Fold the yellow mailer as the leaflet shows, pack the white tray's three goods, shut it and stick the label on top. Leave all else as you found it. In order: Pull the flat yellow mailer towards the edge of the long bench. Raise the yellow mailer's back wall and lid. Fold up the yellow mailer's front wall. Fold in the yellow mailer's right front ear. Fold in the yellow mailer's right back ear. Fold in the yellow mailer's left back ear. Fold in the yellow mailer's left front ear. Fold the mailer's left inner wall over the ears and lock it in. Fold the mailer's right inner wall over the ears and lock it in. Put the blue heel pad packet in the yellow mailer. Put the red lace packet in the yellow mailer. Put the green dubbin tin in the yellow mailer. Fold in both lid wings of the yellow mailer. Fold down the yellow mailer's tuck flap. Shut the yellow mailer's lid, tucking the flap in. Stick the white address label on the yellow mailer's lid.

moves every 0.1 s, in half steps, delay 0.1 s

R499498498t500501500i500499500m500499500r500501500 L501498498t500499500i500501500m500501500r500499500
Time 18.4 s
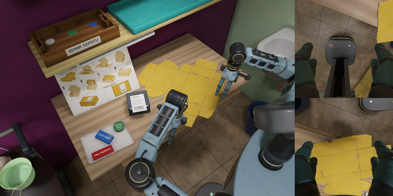C551 R590716432500600500438500421112t519434631i519566631m481566631r481434631e661683412 L520722375500600500562500579112t519566631i519434631m481434631r481566631e486677307

R489502497501518502500t500512500i500488500m500488500r500512500 Lt500488500i500512500m500512500r500488500
R470506499504546505500
R454510501505574509500t500511500i500489500m500489500r500511500e480496517 Lt500489500i500511500m500511500r500489500e499500502
R444512502506588513500t500510499i500490499m500490499r500510499 L499500496t500489500i500511500m500511500r500489500
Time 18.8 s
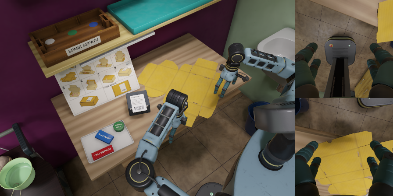C551 R587717433498600501424499435092t519446631i519555632m481555632r481445632e659682413 L520722375500600500562500579093t519554631i519445631m481445631r481555631e486677307

R440514503505592515500t500511500i500490500m500490500r500510500 Lt500489500i500511500m500511500r500489500
R440514503505592515500t500511500i500489500m500489500r500511500 Lt500489500i500511500m500511500r500489500
R440514503503594518500t500512500i500489500m500489500r500511500 Lt500489500i500511500m500511500r500489500
R442514503501594518500t500512500i500489500m500489500r500511500 Lt500489500i500511500m500511500r500489500
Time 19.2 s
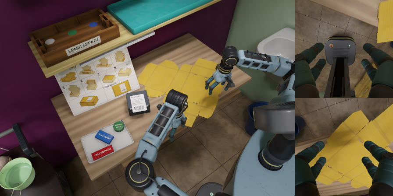C551 R578720434493600505403495475071t519457631i519545631m481545631r481455631e656681416 L520722375500600500562500579071t519543631i519455631m481455631r481545631e486677307

R442514501498594520500t500512500i500489500m500489500r500511500 Lt500489500i500511500m500511500r500489500
R440512502496592522500t500512500i500489500m500489500r500511500 Lt500488500i500511500m500511500r500489500
R440512502496592522500t500512500i500488500m500488500r500512500 Lt500488500i500512500m500512500r500488500
R440514503497592524500t500511500i500488500m500488500r500512500e471466513 Lt500488500i500512500m500512500r500488500
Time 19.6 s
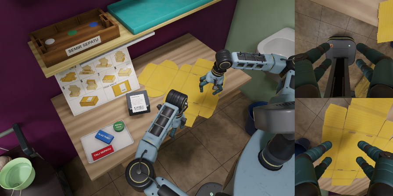C551 R568722434487599510405485527044t519472631i519532632m481532632r481468632e651677419 L520722375500600500562500579045t519529632i519468632m481468632r481532632e486677307

R442514503495592525500t500506500i500488500m500488500r500512500e465464515 Lt500494499i500512499m500512499r500488499
R442514503493590525500t500503500i500494500m500494500r500506500e467468514 Lt500496499i500506499m500506499r500494499
R442514503489590526500t500502499i500497499m500497499r500503499 Lt500498499i500503499m500503499
R440514502488590529500t500501500i500498500m500498500r500502500 Lt500494499i500506498m500506498r500494498
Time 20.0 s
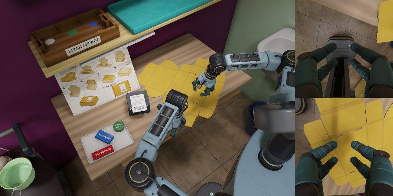C551 R557725436481597516438476575024t519480631i519521631m481521631r481479631e644670422 L520722375500600500562500579024t519520631i519479631m481479631r481521631e486677307

R440514502488590529500e460466512 Lt500500501i500501500m500501500r500499500
R440514502488590529500 Lt500496499i500508498m500508498r500492498
R440514502486588529500i500499500m500499500r500501500 Lt500502501i500499501m500499501r500501501
R440514502485588532500e448462507 Lr500501501
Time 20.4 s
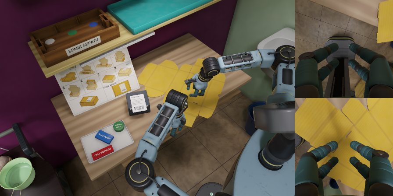C551 R547727437475595520487476596022t519481631i519519631m481519631r481481631e637664424 L520722375500600500562500579016t519517630i519484630m481484630r481516630e486677307

R442514503483586532500
R444512502483582532500
R456510501487564527500
R474506497491538517500
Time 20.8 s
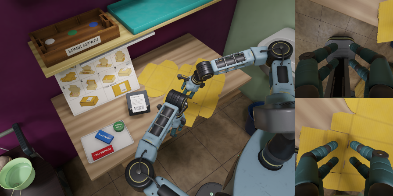C551 R539730437470592524530485594022t519481631i519519631m481519631r481481631e631660425 L520722375500600500562500579021t519519631i519481631m481481631r481519631e486677307

hold
hold
R499498498
R499498498
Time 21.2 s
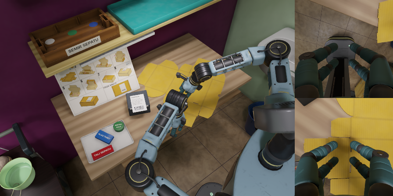C551 R537730437468591525541490591022t519481631i519519631m481519631r481481631e628660425 L520722375500600500562500579021t519519631i519481631m481481631r481519631e486677307

hold
hold
R501498496
R501496496 L501498496
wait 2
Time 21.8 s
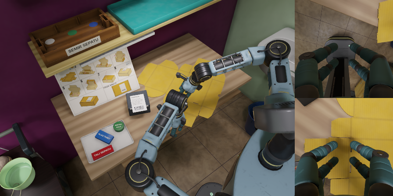C551 R537730437468591525541490591022t519481631i519519631m481519631r481481631e628660425 L520722375500600500562500579021t519519631i519481631m481481631r481519631e486677307

hold
R501496498
R501488498e498490501 L501488498e500492500
R501472498e496474501 L501472498e500476500
R501452496e496454501 L501452498e500456500
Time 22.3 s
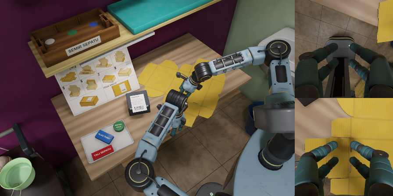C551 R537729437468591525541490591022t519481631i519519631m481519631r481481631e628660425 L520721375500600500562500579021t519519631i519481631m481481631r481519631e486676307

R501436496e498442501 L501436496e500442500
R501428496e498436499 L501428496e501436502
R501432498e498438499 L499432498e501438502
R501440498e496442499 L499440498e501442502
